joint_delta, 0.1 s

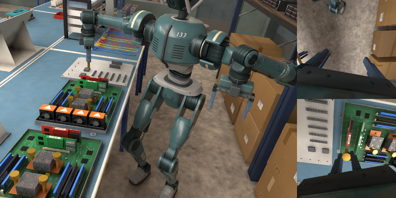R joints 63 83 -48 129 -82 104 -95, 320 -338 168, -1 1 -100, 63 78 0, 24. L joints 96 85 -75 114 -81 109 -134, 351 408 219, 0 0 -100, -26 97 0, 110. Torso joints 369. Base. Camera 1182 567 679, -74 -44 -50, -57 81 12

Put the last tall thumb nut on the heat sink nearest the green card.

R544393458480471530349476 L500500500499501501500500 B500500500
